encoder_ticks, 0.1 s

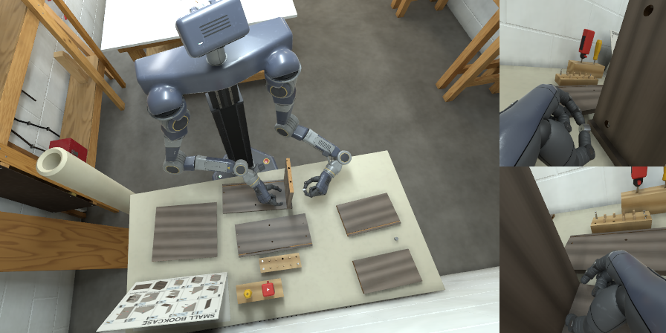R joints 65 17 -133 92 -40 -39 128, 377 105 838, 19 74 -64, 97 -25 0, 32, tips 15 15 124, 15 79 125, 7 44 74, -10 40 66, -22 40 59. L joints 55 10 -14 64 74 -98 -56, 387 220 839, -11 -83 -54, -90 31 -30, 3, tips 18 -34 106, 19 -58 108, 6 -44 65, -10 -42 58, -21 -41 53. Torso joints 654. Base. Camera 702 -50 2031, -40 5 -91, 31 95 -8
2792,2237,539,3091,1598,1603,3505,32,15,15,124,15,79,125,7,44,74,-10,40,66,-22,40,59,2678,2159,1884,2773,2892,928,1414,3,18,-34,106,19,-58,108,6,-44,65,-10,-42,58,-21,-41,53,654,0,0,2048

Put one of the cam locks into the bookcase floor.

2793,2238,539,3093,1600,1601,3502,31,15,15,124,15,79,126,7,44,74,-10,40,66,-22,40,59,2627,2165,1875,2669,2966,966,1409,0,18,-36,105,19,-54,106,6,-44,66,-10,-42,58,-21,-41,53,654,0,0,2048
